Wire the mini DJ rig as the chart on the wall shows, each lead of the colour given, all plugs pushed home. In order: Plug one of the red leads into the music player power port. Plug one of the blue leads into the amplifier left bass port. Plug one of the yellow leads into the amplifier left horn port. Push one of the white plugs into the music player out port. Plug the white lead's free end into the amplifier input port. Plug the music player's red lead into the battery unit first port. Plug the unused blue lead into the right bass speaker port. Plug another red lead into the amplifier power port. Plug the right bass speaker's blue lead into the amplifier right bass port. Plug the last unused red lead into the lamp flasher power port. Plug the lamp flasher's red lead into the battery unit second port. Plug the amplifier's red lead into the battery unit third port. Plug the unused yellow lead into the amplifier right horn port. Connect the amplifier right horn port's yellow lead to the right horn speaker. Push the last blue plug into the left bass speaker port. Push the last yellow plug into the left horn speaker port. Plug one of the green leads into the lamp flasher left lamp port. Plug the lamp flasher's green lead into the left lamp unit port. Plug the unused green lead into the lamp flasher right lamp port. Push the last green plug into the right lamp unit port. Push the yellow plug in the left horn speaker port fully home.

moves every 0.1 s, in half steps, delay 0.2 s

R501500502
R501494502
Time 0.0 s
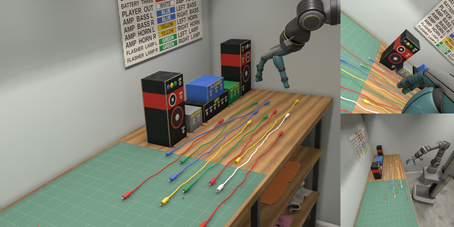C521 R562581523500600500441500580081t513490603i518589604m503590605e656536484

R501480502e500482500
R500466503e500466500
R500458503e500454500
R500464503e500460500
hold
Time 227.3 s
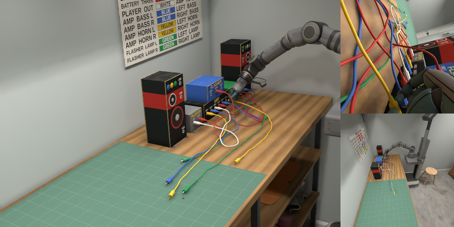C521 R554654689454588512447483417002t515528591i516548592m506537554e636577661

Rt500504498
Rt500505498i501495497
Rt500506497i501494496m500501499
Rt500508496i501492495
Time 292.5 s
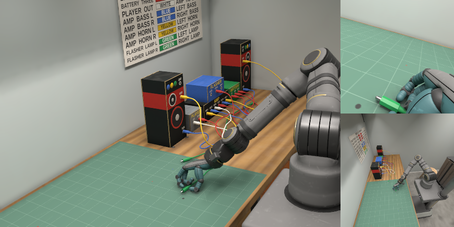C521 R498662520465585460421497561009t515524590i514555592m506536562e595574521

Ri500495500
Rt499502501i500495500
Rt499499500i500499499
Rt500503498i501497497m500500498
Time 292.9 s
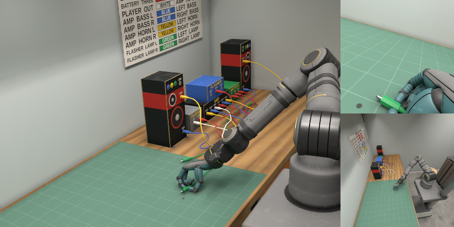C521 R498663519465585460421497561003t515527590i515549592m506536562e595574521

Rt500506497i501494496m500500497
hold
Rt500507498i501493498m500500497
Rm500500497
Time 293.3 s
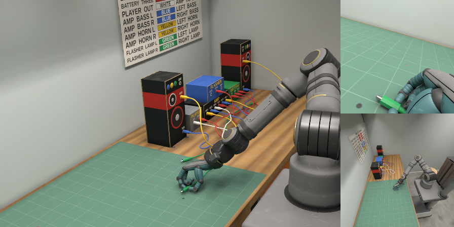C521 R498663519465585460421497561002t516527589i515548591m506536561e595574521

R499500503
R499496503m500500497
R501486502
R501474504
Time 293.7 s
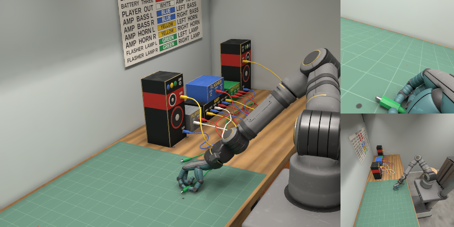C521 R497663519465585460421497561002t516527589i515547591m506536557e595574521

R504460505t500505498i501496497m500500498
R504450505t500503499i501497498
R504446505m500501499
R502448506
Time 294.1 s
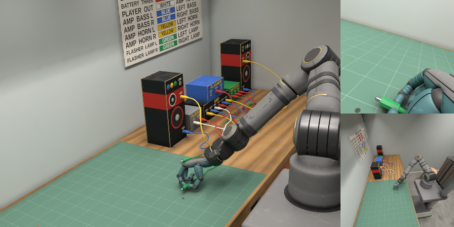C521 R498660520465585460421497562002t515528590i515547592m506536555e595571519

R502460506
R501476504
hold
hold
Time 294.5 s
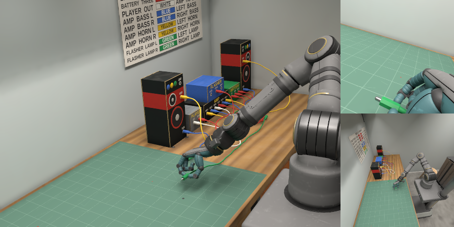C521 R498652521465585460421497562002t515527590i516548592m506537554e596564516

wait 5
R499500498
hold
hold
hold
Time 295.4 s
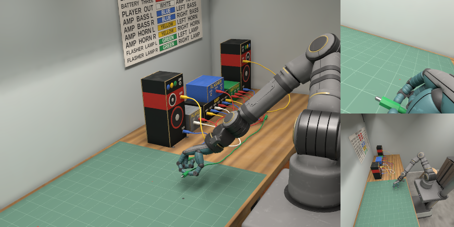C521 R498650521465585460421497561002t515527590i516548592m506537554e596563515

R490490495
R479478488500502500500
R465462478
R453448470
R442436461500502500500
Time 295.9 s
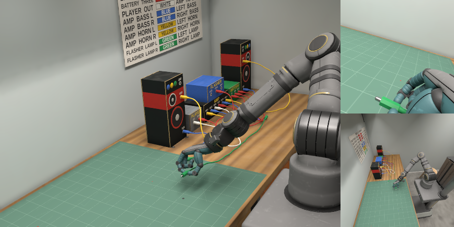C521 R497649520465585460421497562002t515527590i516548592m506537554e595562515

R433426456
R428420451
R425416450501502502500t501504499
R424414448t501505498i500495498
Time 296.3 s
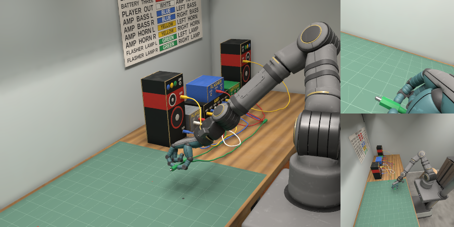C521 R489640515465585460422497563002t515527590i516548592m506537554e588553511

R424414448501502502500m500500499
R424414448500502500500t501506497i501494497
R425414450t501507497i501493496
R425412450500502500500t501506498i501494497m500501499
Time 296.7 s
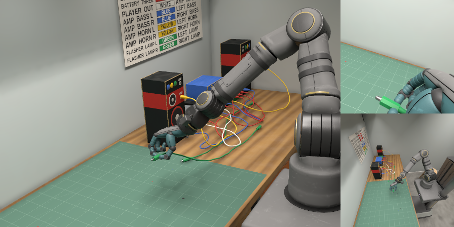C521 R477627507464585461423496563002t515528590i515548592m506537554e578542501

R427412449t501507497
R427410449501504502500t501506498
R428406451t501503499i501496498
R428404451t500502499i500497498m500499501
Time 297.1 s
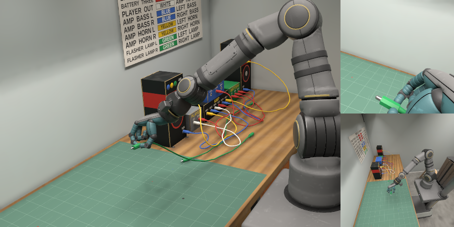C521 R466613499464585461423497564002t516528590i515548592m506538553e569534486

R430402453
R431402454501502502500t500503499m500499502
R433404456500504500500
R434402458
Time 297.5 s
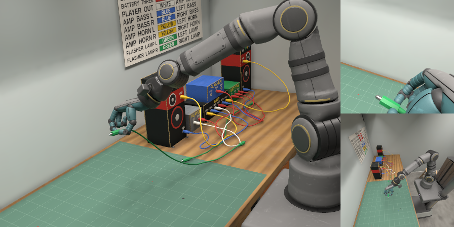C521 R454599491463585462424496565003t516527590i515548592m506537553e563532474

R437402459500504500500
R439400460t501504498
R442396463501504502500t501505498i501496498m500501499
R448392465t501506498i501495498
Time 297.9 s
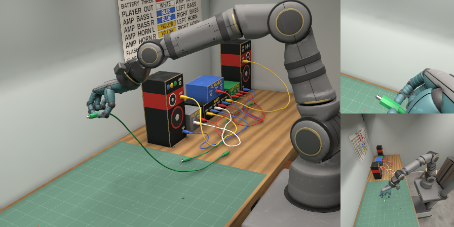C521 R445585485463585462425497566003t516527590i515548592m506537554e558533472

R453392470i501494497
R462394475498502501500t500507497m500500499
R470400481498502501500i501493496
R481412488t500508497i501492496
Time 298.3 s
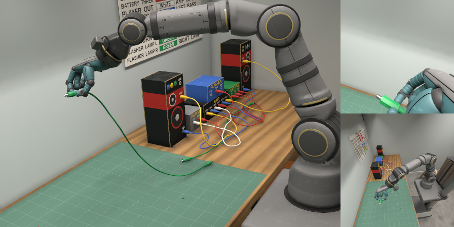C521 R435567478462585463426496567002t516528590i515548592m506538554e552535472

R489428493501502502500
R495452498
Rt501505498i501495497
Rt501503499i501496498
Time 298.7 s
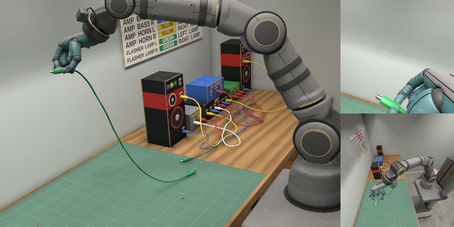C521 R431552475462585463427497568002t516528590i515547592m506538553e545538473

Rm500500501
hold
hold
hold
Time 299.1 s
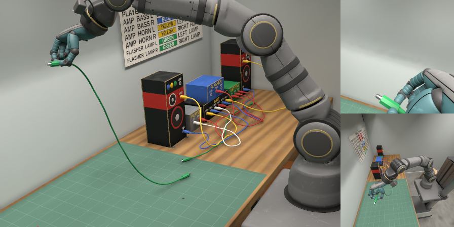C521 R431549475461585464427496568003t516528590i515548592m506538553e543539472

hold
R501498504
hold
hold
